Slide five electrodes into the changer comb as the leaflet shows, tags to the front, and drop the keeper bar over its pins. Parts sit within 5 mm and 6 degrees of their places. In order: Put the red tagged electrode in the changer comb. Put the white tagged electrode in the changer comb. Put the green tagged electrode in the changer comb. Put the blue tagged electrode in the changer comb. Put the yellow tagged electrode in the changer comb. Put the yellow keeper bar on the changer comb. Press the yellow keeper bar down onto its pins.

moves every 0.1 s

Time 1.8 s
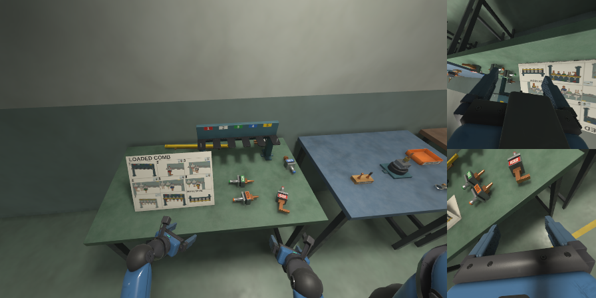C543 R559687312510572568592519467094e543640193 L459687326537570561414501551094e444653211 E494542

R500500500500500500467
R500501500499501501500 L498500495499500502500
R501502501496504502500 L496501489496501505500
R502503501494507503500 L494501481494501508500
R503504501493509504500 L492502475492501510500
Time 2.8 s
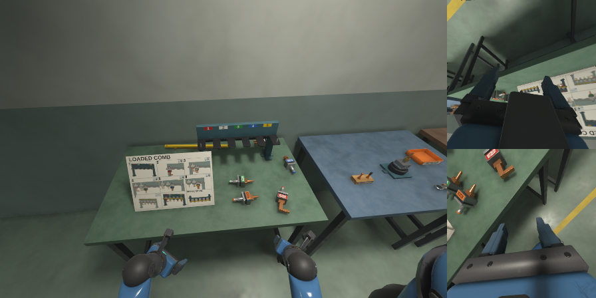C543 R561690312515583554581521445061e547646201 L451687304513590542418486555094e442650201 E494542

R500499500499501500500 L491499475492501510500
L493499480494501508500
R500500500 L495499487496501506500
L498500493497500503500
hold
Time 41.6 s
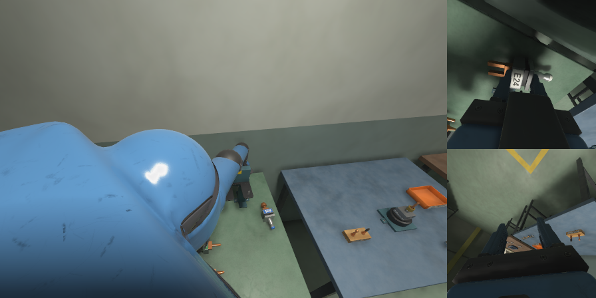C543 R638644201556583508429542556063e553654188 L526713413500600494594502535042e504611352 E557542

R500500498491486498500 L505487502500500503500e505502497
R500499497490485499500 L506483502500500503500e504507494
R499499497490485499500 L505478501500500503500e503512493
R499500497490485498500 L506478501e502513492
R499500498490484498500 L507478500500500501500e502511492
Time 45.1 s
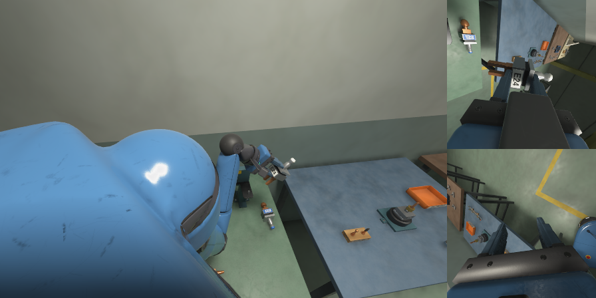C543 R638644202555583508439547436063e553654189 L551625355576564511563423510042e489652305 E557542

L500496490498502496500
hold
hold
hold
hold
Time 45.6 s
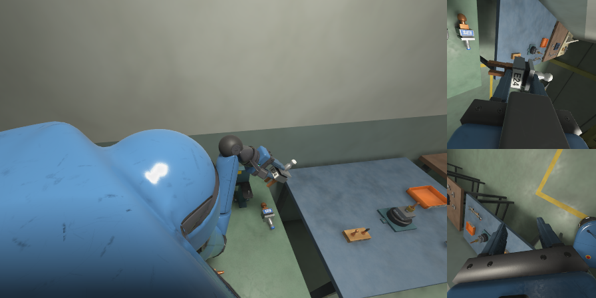C543 R638644202555583508439547436063e552654188 L551625353577563509562422511042e489652303 E557542

hold
hold
hold
R499500498 L499496498
R499500497 L499495497
hold
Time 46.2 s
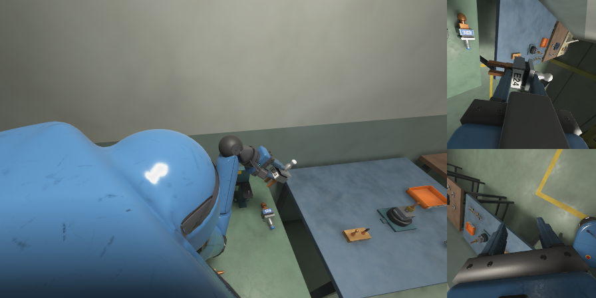C543 R638644201555583508439547436063e552654188 L551625353577563509562422511042e489652303 E557542

L498496498501500498500
hold
hold
B500497505
B501492514
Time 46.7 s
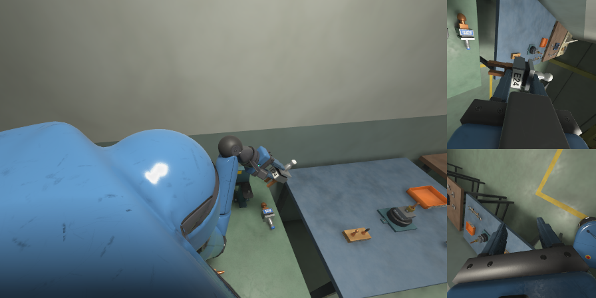C543 R638644201555583508439547436063e552654188 L551624353578562509561422510042e489652303 E557542

B503485523
B504479532
B505474541
L502496496501500498500 B507470548
B508465556
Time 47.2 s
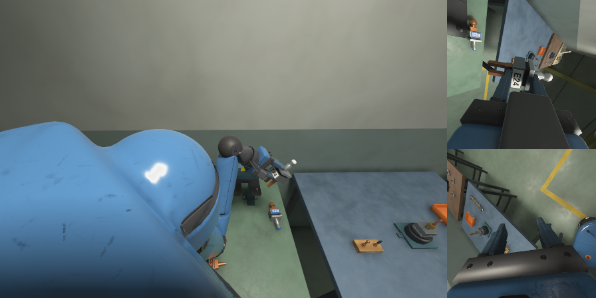C543 R638644201555583508439547436063e554654188 L551624353578562509561422510042e488652301 E557542

B509461563
L499496499 B509459568
B510456572
B511453576
B512452578
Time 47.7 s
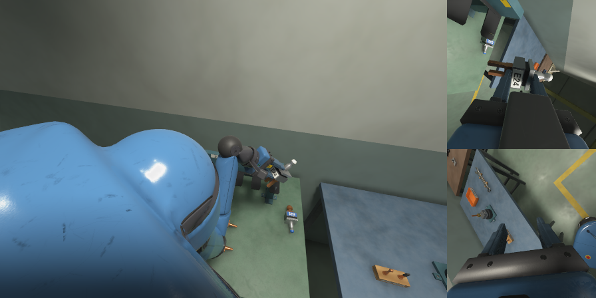C543 R638644201555583508439547436063e553654188 L551624353578562509561421510042e489652302 E557542

B512452579
B512451579
B511452577
B511455574
L499497500500500498500 B510457571
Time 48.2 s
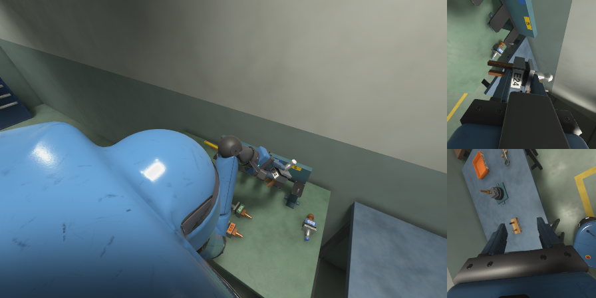C543 R638644201555583508439547437063e552654189 L551624353578562509561421510042e488652303 E557542

B509459566
B508463559
B507467553
B506472546
B505477537
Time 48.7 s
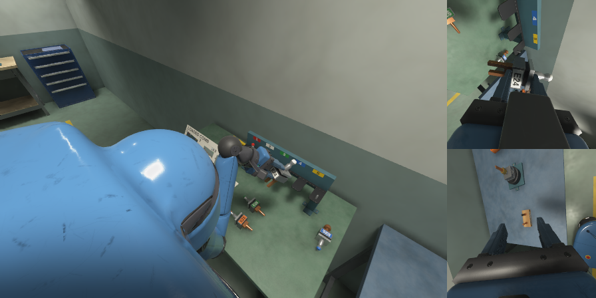C543 R638644201555583508439547437063e552654189 L551624353578561509561421510042e488652303 E557542

B504483528
B502488519
B501494510
hold
hold
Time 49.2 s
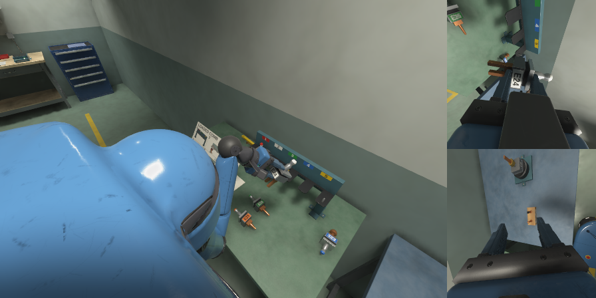C543 R638644201555583508439547436063e552654189 L551624353578561509561421510042e488652303 E557542

hold
hold
hold
L499498499
L498505507501499495500
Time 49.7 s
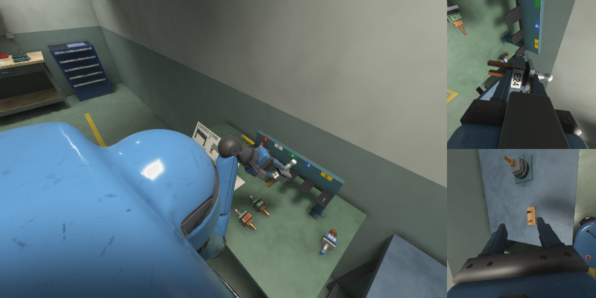C543 R638644201555583508439547436063e552654189 L551625353578561509561421510042e488652302 E557542

L497514517502498490500
L496524525504497487500
L496530529506496484500
L495533530506494484500
L494534530506493485500
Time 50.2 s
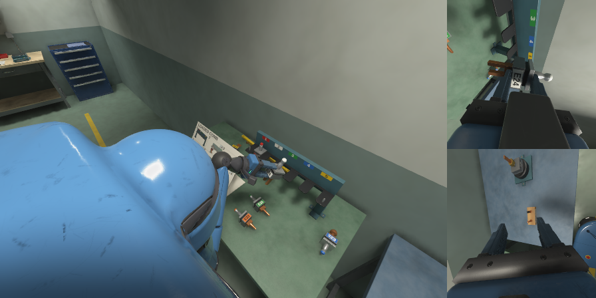C543 R638644201555583508439547436063e552654188 L550640367590540518540409508042e482655288 E557542

L495534529506492485500
L495534529506490486500
L496532528506490486500
L496531526505489486500
L493530525505488487500
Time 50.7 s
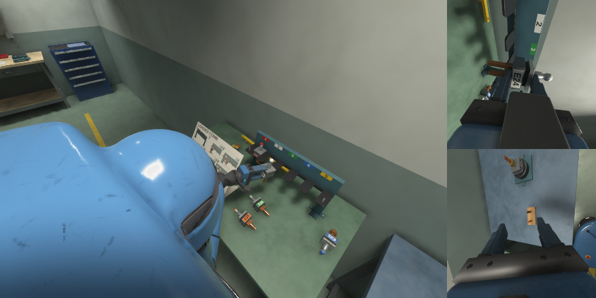C543 R638644201555583508439547436063e552654188 L549660384592514538514401503042e480656283 E557542

L491528523505488489500
L491526522503487491500
L494523521502488493500
L500514517501492496500
L505504511501496498500
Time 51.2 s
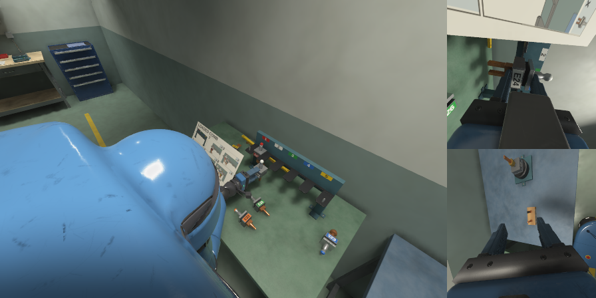C543 R638644201555583508439547436063e552654188 L546676396582501557501400501042e481656287 E557542

L504497505
hold
hold
hold
hold
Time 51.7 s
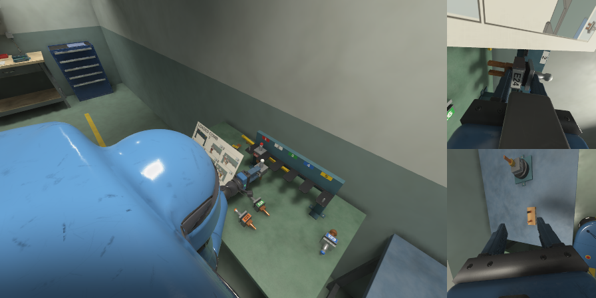C543 R638644201555583508439547436063e552654188 L547676398581501558501400501042e482655288 E557542

hold
L502497502502500498500
L504497504
L506496505502499498500
L507496505
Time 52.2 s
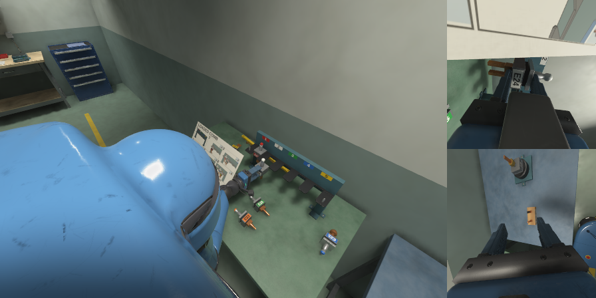C543 R638644201555583508439547436063e552654188 L549676400581500559500400500042e483655290 E557542

L510496507
L512495509
L515495512
L518496513
L519496514
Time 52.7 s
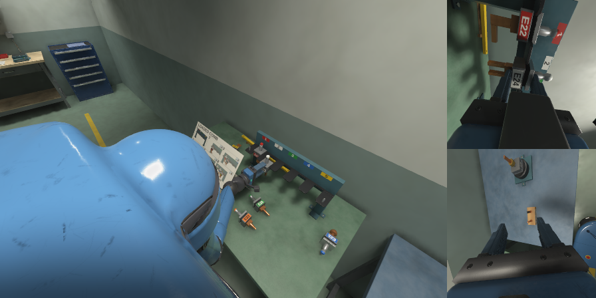C543 R638644201555583508439547436063e552654188 L556676406581500559500400500042e486653299 E557542

L518496514
L516495512
L513495510
L509496506
L505496503
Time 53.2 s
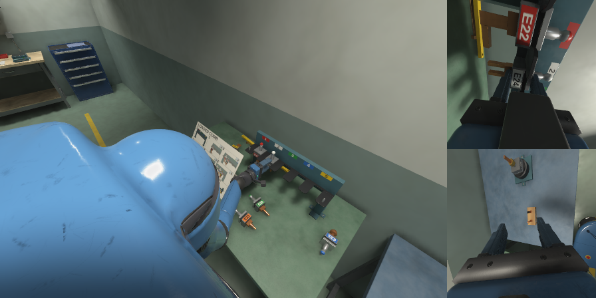C543 R638644201555583508439547436063e552654188 L565677413581500559500400500042e491650308 E557542

L502496500
hold
hold
hold
hold
L500497498501501500519
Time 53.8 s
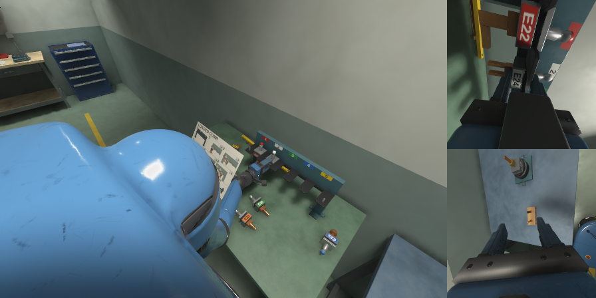C543 R638644201555583508439547436063e552654188 L566677414581500559500400500042e491650309 E557542

hold
L500498498
L500498498501500499500
hold
hold
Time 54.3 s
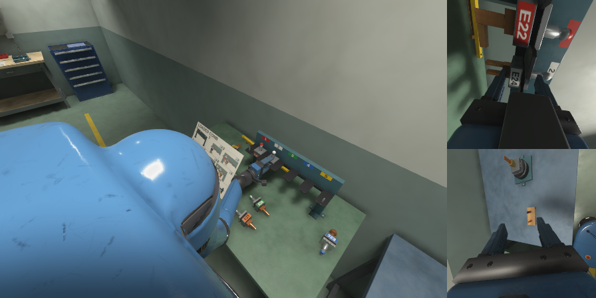C543 R638644201555583508439547437063e552654189 L567676414581499559500400499061e492650310 E557542

hold
hold
hold
hold
hold
hold
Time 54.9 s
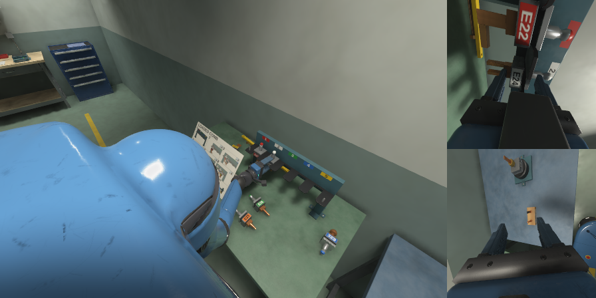C543 R638644201555583508439547436063e552654189 L566676414581499559500400499061e492650310 E557542

hold
L500500501
L500500502
hold
hold
hold
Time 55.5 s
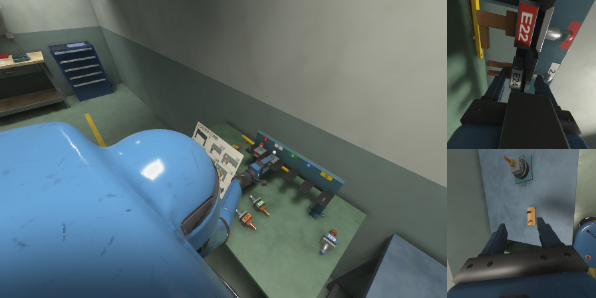C543 R638644201555583508439547436063e552654189 L566677415581499559500400499061e492649310 E557542

L489500491
L480499482498501500500
L484497477494502499500
L493494477489503497500
L500494480485503497500
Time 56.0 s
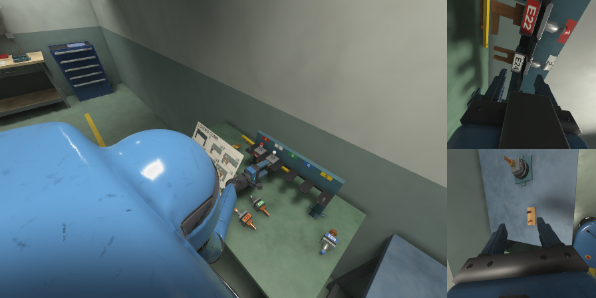C543 R638644201555583508439547437063e553654189 L560675405583505556498401512061e487653300 E557542

L502496483484502498500
L501497486484500499500
L499498488483499499500
L495499488483497498500
L491501488483495498500
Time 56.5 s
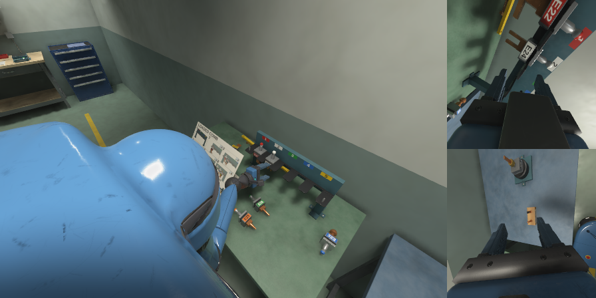C543 R638644201555583508439547436063e552654189 L559674397582521553495410543061e484655291 E557542

L489505488483494499500
L487508488483493499500
L485511488483493500500
L484514488482493501500
L485515488482493501500
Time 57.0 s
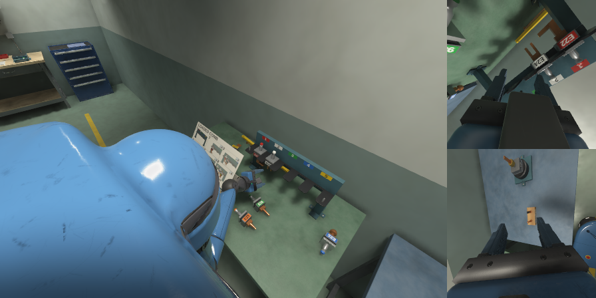C543 R638644201555583508439547436063e552654189 L551680390574540554489429569061e481656284 E557542

L487516488483493502500
L490514489484493503500
L492510490484493503500
L494507491483492503500
L496505491484491503500
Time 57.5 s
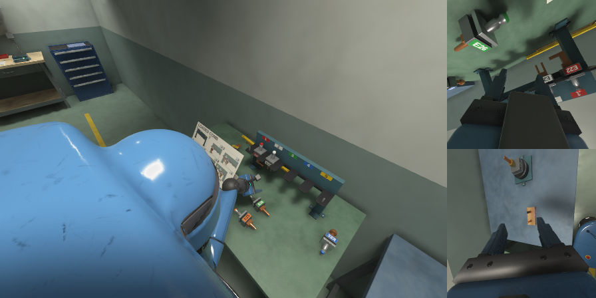C543 R638644201555583508439547436063e552654189 L546686385564560548481452586061e481656282 E557542

L498502491484491504500
L498501490484491504500
L498500488485490503500
L498500486485490503500
L497500485485490503500
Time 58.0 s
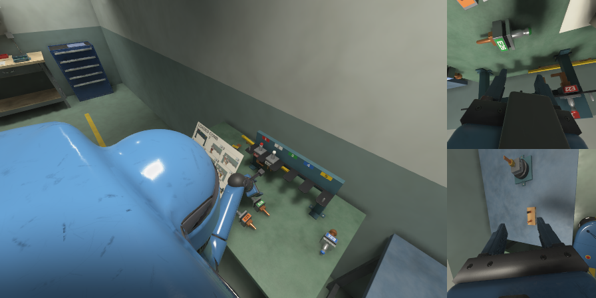C543 R638644201555583508439547436063e552654189 L544687378551577538466477591061e482656284 E557542

L496501484485489503500
L496502484486488503500
L496503484487489503500
L497506485488490504500
L498508489489490504500
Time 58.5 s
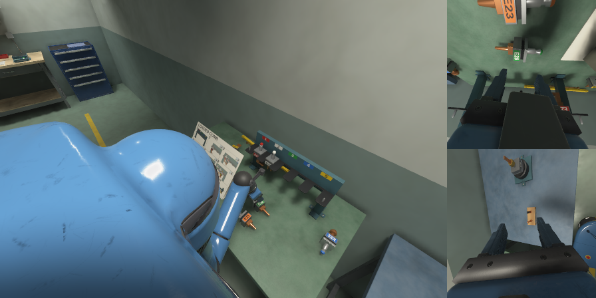C543 R638644201555583508439547436063e552654189 L542689370538589527448496585061e483656285 E557542

L501511493492493502500
L502512498496497501500
L502507500
hold
L500499499500500500500
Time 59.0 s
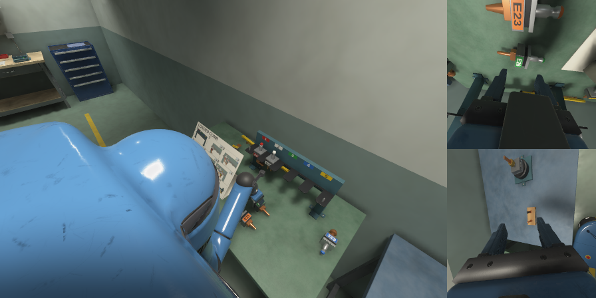C543 R638644201555583508439547436063e552654189 L543693369535591524444500583061e484656286 E557542

hold
L500500500
hold
hold
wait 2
L505514504500499500500
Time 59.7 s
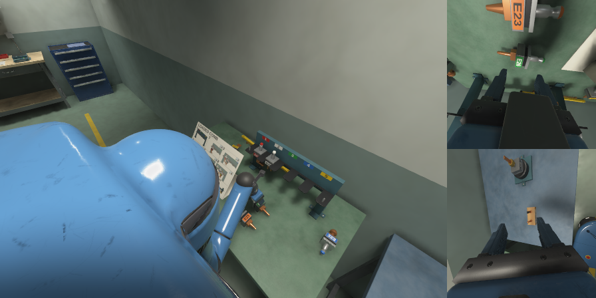C543 R638644201555583508439547436063e552654189 L543694369535591524444500583061e484656286 E557542

L511528509500498500500
L512532510
L511530509
L509525507
L507519505500500500460
